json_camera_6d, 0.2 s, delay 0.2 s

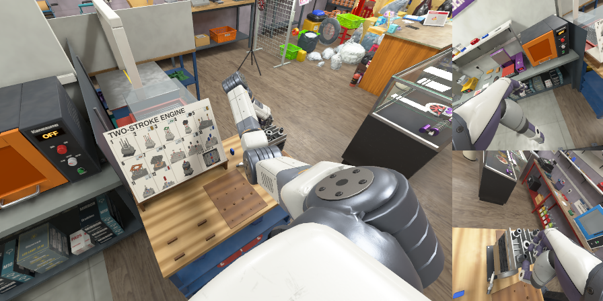R 137 -101 856, 0 68 73, 99 7 -7, 12, tips 17 28 107, 17 66 108, 7 44 74, -10 40 65, -21 39 59. L -575 320 113, 12 58 80, 70 52 -49, 96, tips 15 12 123, 21 -106 124, 4 -106 125, -13 -107 122, -28 -104 102. Base. Head -44 47. Camera 816, 0 -68 -73
{"right": {"position": [0.137, -0.101, 0.856], "rotation": [0.100, -0.727, 0.680, 0.995, 0.070, -0.072], "gripper": 0.012, "thumb": [0.017, 0.028, 0.107], "index": [0.017, 0.066, 0.108], "middle": [0.007, 0.044, 0.074], "ring": [-0.010, 0.040, 0.065], "little": [-0.021, 0.039, 0.059]}, "left": {"position": [-0.575, 0.320, 0.113], "rotation": [0.704, -0.622, 0.344, 0.700, 0.522, -0.487], "gripper": 0.096, "thumb": [0.015, 0.012, 0.123], "index": [0.021, -0.106, 0.124], "middle": [0.004, -0.106, 0.125], "ring": [-0.013, -0.107, 0.122], "little": [-0.028, -0.104, 0.102]}, "base": [0.000, 0.000, 0.000], "head": [-0.770, 0.819]}

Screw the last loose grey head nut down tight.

{"right": {"position": [0.139, -0.107, 0.849], "rotation": [0.051, -0.729, 0.683, 0.999, 0.033, -0.039], "gripper": 0.012, "thumb": [0.017, 0.028, 0.107], "index": [0.017, 0.065, 0.108], "middle": [0.006, 0.043, 0.074], "ring": [-0.010, 0.040, 0.066], "little": [-0.021, 0.040, 0.060]}, "left": {"position": [-0.575, 0.320, 0.114], "rotation": [0.704, -0.622, 0.344, 0.700, 0.522, -0.487], "gripper": 0.096, "thumb": [0.015, 0.012, 0.123], "index": [0.021, -0.106, 0.124], "middle": [0.004, -0.106, 0.125], "ring": [-0.013, -0.107, 0.122], "little": [-0.028, -0.104, 0.102]}, "base": [0.000, 0.000, 0.000], "head": [-0.769, 0.819]}
